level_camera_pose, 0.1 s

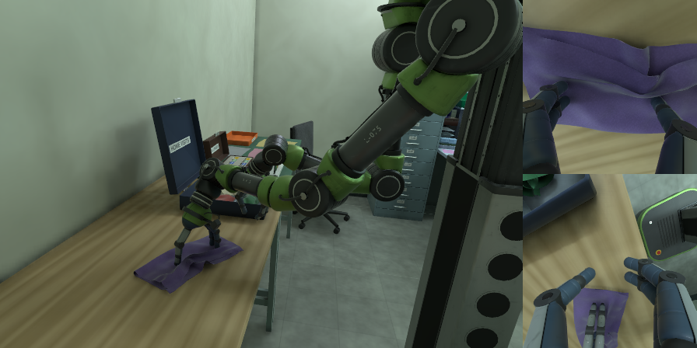R -10 457 989, 0 100 0, 87 0 -49, 40, tips 0 -29 146, 12 28 147, -12 28 147. L -164 520 838, -1 100 2, -66 1 -75, 117, tips 0 68 145, 12 -66 147, -12 -65 147. Base. Camera 1356, 1 31 95, 100 -5 0
R497614497500600500587500451040t500500500i500500500m500500500 L459630460499600502434501425117t500500500i500500500m500500500 B500500500

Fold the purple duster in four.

L461631459499600503425502434115t500498501i500501500
